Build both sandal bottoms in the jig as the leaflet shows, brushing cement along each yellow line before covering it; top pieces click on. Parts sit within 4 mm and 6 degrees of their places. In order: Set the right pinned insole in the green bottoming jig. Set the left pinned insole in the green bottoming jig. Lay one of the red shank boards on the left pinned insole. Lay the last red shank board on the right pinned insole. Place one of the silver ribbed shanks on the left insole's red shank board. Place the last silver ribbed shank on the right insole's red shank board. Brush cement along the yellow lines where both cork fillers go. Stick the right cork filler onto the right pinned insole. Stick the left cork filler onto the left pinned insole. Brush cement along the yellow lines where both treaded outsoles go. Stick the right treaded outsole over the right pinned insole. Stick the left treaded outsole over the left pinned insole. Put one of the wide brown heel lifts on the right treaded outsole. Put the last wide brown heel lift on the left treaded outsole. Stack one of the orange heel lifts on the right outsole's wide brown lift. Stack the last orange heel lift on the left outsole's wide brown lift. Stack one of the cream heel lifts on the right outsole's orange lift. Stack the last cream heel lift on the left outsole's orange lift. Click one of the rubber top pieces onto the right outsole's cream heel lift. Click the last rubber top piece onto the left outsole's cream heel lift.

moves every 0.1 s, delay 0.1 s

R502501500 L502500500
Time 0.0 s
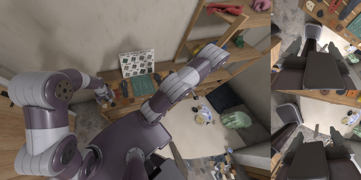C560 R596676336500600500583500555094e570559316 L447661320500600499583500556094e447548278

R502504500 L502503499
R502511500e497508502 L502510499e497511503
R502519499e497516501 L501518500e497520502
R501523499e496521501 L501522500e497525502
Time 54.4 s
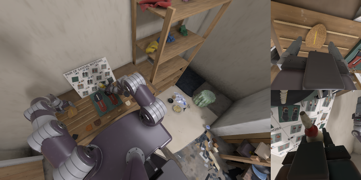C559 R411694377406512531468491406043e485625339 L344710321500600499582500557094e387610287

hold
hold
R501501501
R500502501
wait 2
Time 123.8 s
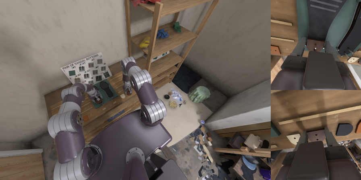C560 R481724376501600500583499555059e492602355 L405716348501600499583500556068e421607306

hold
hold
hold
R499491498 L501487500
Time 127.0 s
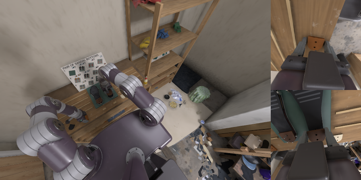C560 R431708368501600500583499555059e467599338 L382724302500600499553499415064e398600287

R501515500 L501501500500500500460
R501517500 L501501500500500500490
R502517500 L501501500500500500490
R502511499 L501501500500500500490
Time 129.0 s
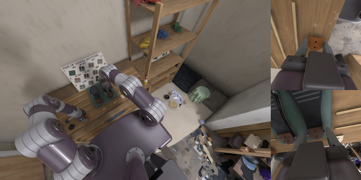C560 R433709368501600501584499554068e467601339 L383719304500600499559499419053e400597287

R549492517499525500500 L532486528500459500500
R554501520500528500500 L534487530500457500500
R556505520500528500500 L534488530501457500500
R556505520500528499500 L533489530501457500500
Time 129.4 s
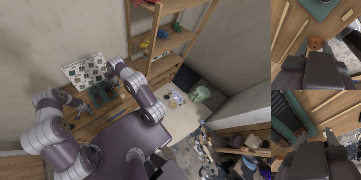C560 R455706376500600500599500515065e479591347 L397713316499600499596501472053e412591295

R556505521500529499500 L533489529501458499500
R556506520500529500500 L532489529500460499500
R556506521500527500500 L529491527500462499500
R556506520500526500500 L526492523500464499500
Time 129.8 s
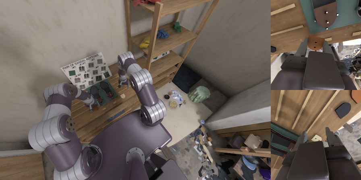C560 R478708384499600500597500475065e494591354 L409708328499600499596501529053e422589300

R556507521501528499500 L520494517501472499500
R556506520501530499500 L514496512501481500500
R554506520500529499500 L507499506500490500500
R550506519500527500500 L503500502
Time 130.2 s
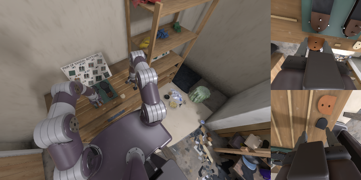C560 R500710392500600500579500439065e509594360 L415706333500600499582501557053e426588301

R540505515501521500500
R528504510501514499500
R515502506500507499500
hold
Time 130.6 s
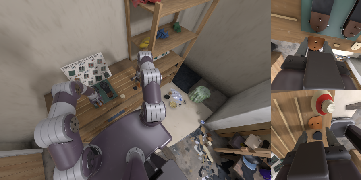C560 R511711396500600500564500423065e516596361 L415706333500600499582501557053e426588301

hold
hold
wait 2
R501502500
hold
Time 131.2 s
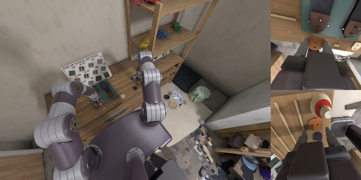C560 R512711397500600500563500422065e517596362 L415706333500600499582501557053e426588301

hold
hold
R502510501 L495501509
R501518501 L488501519
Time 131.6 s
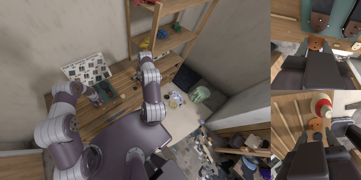C560 R512712397500600500563500422065e517596362 L415706333500600499582501557053e426589301

R501524501 L483502527
R500523502 L483502528500500500500
R501519501 L487503521
R501513500 L492503513
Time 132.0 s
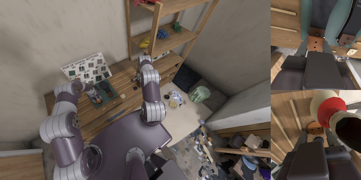C560 R512722397500600500563500422065e517606363 L408707345501600498582501557053e422596304

R502508499 L497505505
R502504500501500500460 L500506501
R502502500500500500460 L501509500
R501501500500500500460 L501510501
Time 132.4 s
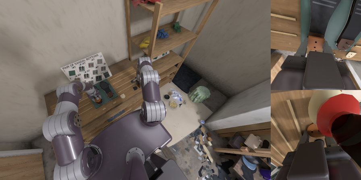C560 R512723397500600500563500422053e517607363 L406709346500600499582501557053e422599305

R501501500500500500490 L502513500
R501501500500500500490 L502514500
R501501500500500501490 L501510500
L501504500500500500510
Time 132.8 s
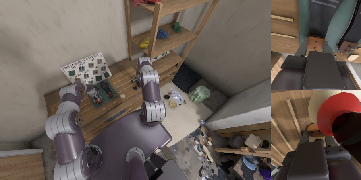C560 R512723397500600500563500422053e517607363 L406714346500600498582501557053e422604306

R501501500500500500500 L502500500500500500509
hold
L501500500
hold
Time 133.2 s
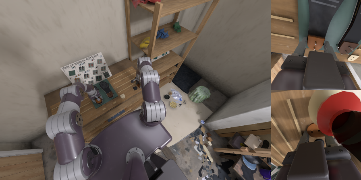C560 R512723397500600500563500422053e516607363 L406714346500600498582501557062e422604306

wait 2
R499492499500497500500 L500487498
R495483498500492500500 L497476494500502500500
R486483494500478500500 L484479481500511500500
R476489489500465500500 L471491466500521500496
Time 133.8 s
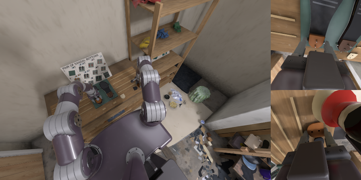C560 R510719396500600501570500428053e514602362 L405708345500600499584500554062e419596303

R469493488500457500500 L463498458500526501500
R468494487499456500500 L462501457500527501500
R469495487499456501500 L463503457499527501500
R470495487499455501500 L463504456499527501500
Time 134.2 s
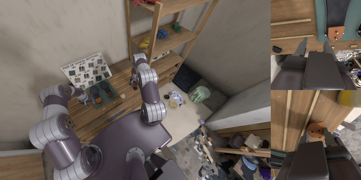C560 R497716391501600500598499481053e505598360 L390707328500600500598500521058e409591295

R470494488500455501500 L462503457499527501500
R469494488500455500500 L462503456499527500500
R468494488500455500500 L462503457500526501500
R467494487499455500500 L462504456500525501500
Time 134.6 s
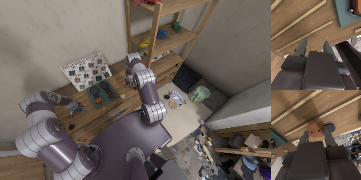C560 R485713387500600501593500537053e498596357 L375708313501600499599499487058e399590288

R465494486499455500500 L461503456499526501500
R463493486500456501500 L462503457499526501500
R465493487500456501500 L462503457499527501500
R470494488500456501500 L462503456499528501500
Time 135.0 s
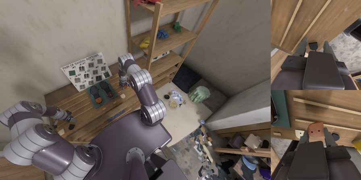C560 R469710381500600500544500590053e486593351 L357710293501600500585499448058e386592273

R473495489500455500500 L463503457499527501500
R474496490500455500500 L466502461499524501500
R475496490500458500500 L473502470499519501500
R476496490499462501500 L483502479499513501500
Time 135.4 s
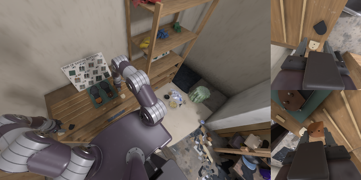C560 R457708377501600500481500598053e480593347 L342711277501600499561499421058e378595262

R481496493500470501500 L492500489
R488498495500480500500 L498500496500502501500
R495499497500490500500
L502500500
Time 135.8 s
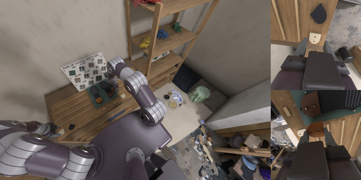C560 R450706374500600500448500585053e477593344 L339712273500600499554499416058e377596260

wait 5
R502500500
hold
hold
hold
R491500494500499500500 L502508501
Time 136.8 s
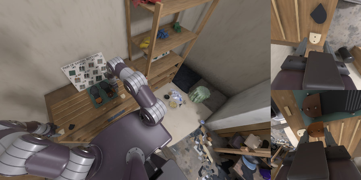C560 R449706374500600500445500584053e476592344 L339712273500600499554500416058e377596260

R481500487 L501518502
R474501482 L501524502500500499500
R474502482499499501500 L501524502
R481503486 L502519501
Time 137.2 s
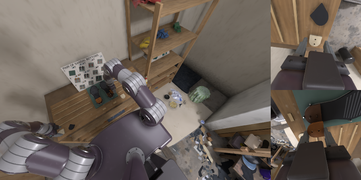C560 R441706369501600500444500583053e471594340 L338719274501600499554499416058e376604261

R489503492 L503513500
R496505496 L503506500
R500507498 L501502500500500501460
R501508499500500500500 L501500500500500500460
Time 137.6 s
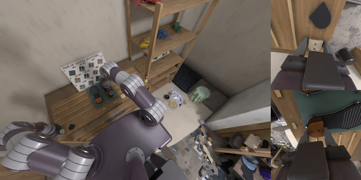C560 R436708365500600499444500583053e469596338 L339724274501600499554499416058e376608261

R501509500 L501500500500500500460
R502513500 L502501499500500500490
R502515500 L502500499500500500490
R502510500 L502500499500500500490
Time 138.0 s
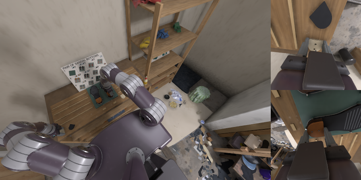C560 R436711365500600499444501583053e468599339 L338724274501600499554499416047e376608261

R501503500500500500510
hold
hold
hold
